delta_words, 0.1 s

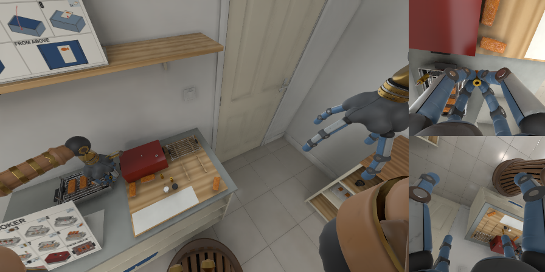R 436 376 300, 0 100 0, -99 0 -12, 195, tips 0 -110 179, 109 0 179, 0 109 179, -109 0 179. L -506 758 366, 0 100 0, 98 0 -19, 11, tips 0 15 179, 15 0 178, 0 -15 179, -16 -1 179. Base. Camera 906, 0 75 66, 100 0 0

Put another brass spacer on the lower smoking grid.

R right 0 L left 51 up 5 near 16 tipaway 0 close 11t500488493i484499490m498518490r517502490 B500500500
